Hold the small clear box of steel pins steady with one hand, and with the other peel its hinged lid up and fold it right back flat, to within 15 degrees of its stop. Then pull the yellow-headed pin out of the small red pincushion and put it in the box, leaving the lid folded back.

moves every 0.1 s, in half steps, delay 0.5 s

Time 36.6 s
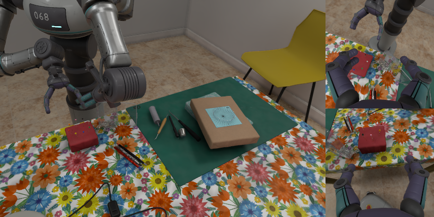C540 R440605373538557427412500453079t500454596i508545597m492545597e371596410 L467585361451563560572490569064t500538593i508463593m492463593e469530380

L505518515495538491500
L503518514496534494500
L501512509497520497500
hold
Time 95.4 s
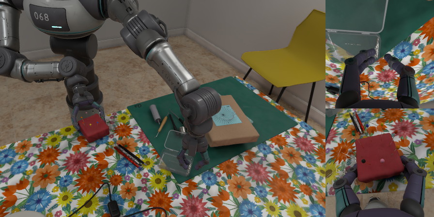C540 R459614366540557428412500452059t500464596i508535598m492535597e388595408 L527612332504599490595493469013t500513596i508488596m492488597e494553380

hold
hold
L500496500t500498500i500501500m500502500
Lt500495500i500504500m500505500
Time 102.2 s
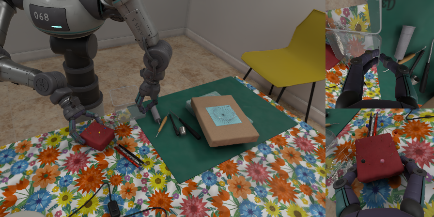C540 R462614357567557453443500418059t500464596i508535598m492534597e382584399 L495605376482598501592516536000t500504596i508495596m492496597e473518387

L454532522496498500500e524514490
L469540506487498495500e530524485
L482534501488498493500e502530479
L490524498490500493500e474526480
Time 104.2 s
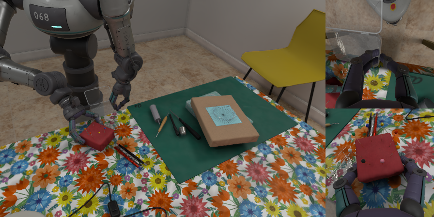C540 R461614357567557453442500418059t500464596i508535598m492534597e382584399 L474618391479598498585519549000t500504596i508496596m492496597e474522384

R491500527500526500500 L498498504
R488500529500532500500 L500500504498498499500
R488500528500532500500 L504500506498496499500
R493500523500528500500e511530526 L506500502498496499500
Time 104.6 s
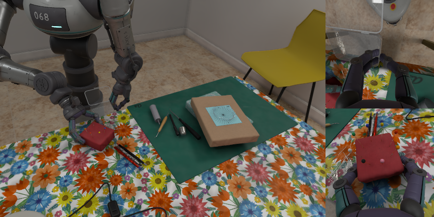C540 R461614357567557453442500418059t500464596i508535598m492534597e382584399 L474618391479598498585519549000t500504596i508496596m492496597e475522384

R499500519500520500500e514524523
R503500514500512500500 L503500499
R509500510 L501500498
R513500505500498500500
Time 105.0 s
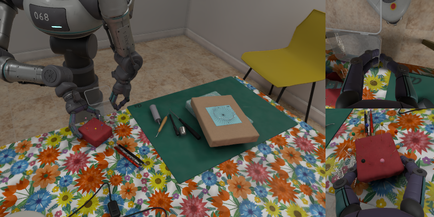C540 R459614361557557441428500430059t500464596i508535598m492534597e382589402 L474618391479598497584520550000t500504596i508496596m492496597e474522384

R511500505500494500500
R511500505
R512498503500494500500
R507496494497490503500t500506501m500494500
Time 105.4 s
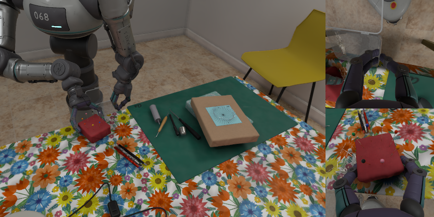C540 R459614365549557434420500440059t500464596i508535598m492534597e384594407 L475618391479598496584520551000t500504596i508496596m492496597e473522384

R503494484494484504500
R506490474492476508500
R517486466490470509500
R526488463488466508500 Lt500487493i500514492
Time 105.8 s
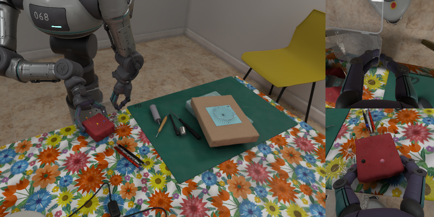C540 R462614366551557436422500437059t500464596i508535598m492534597e386594407 L475618391479598497584520551000t500504596i508496596m492496597e473522384

R531492463486464507500
R534494466486466507500
R534494471487466505500
R531498478488466503500e536458487
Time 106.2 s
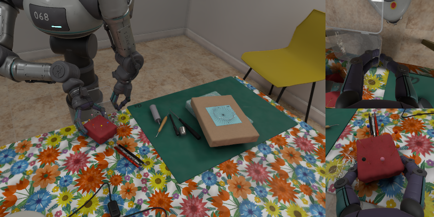C540 R463612362557557441432493427059t500465596i508535598m492535596e385590403 L475618391479598497584520551000t500504596i508496596m492496597e473522384

R525502482490466504500e537464494
R518504484492470503500e536480502
R513502486494474500500e535502510
R512504492496476498500
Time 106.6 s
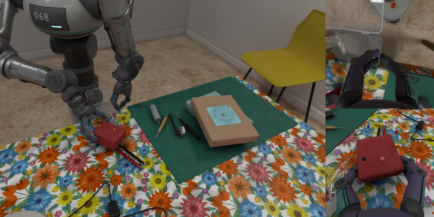C540 R471611355568555452453482413059t500465597i508535598m492535596e390580397 L475618391479598497584520551000t500504596i508496596m492496597e473522384

R507504499498484499500
hold
R500500500
hold
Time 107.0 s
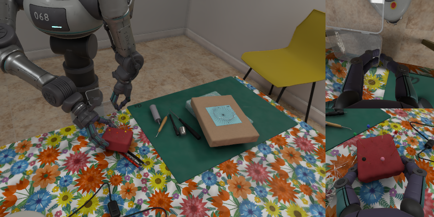C540 R475611351577553465475474407059t500465597i508535598m492535596e398573396 L475618391479598497584520551000t500504596i508496596m492496597e473522384

hold
R500500506500496500500 L499500502
R499500513503492499500t500505500m500492500 L498500506
R497500516504490500500 L501498507
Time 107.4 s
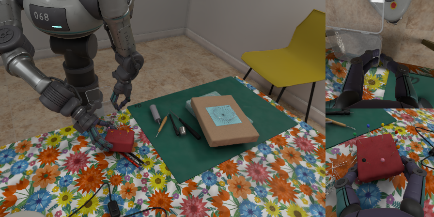C540 R477612350580552471483473405059t500465597i508535598m492535596e403575399 L475618391479598497584520551000t500504596i508496596m492496597e473522384

R497500518504488500500 L505498504
R495502517506488500500 L504500500
R496504516508488501500 L504500495
R494504515510488502500
